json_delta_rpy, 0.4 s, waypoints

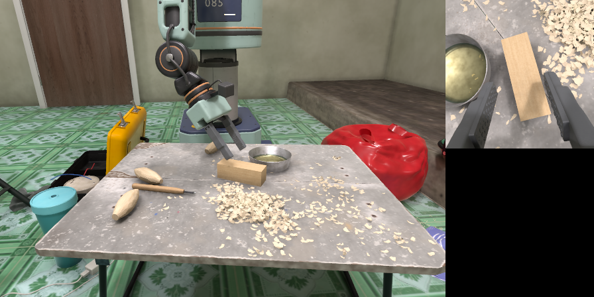R 622 1 347, 34 51 -79, 81 -58 -3, 47. Camera 1178 -65 576, -93 6 -36, 7 100 -2

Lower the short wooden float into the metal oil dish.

{"arm": {"position": {"x": -35.2, "y": -5.7, "z": 16.3}, "rotation": {"roll": -3.0, "pitch": 7.7, "yaw": -17.8}, "grip": 0.51}}
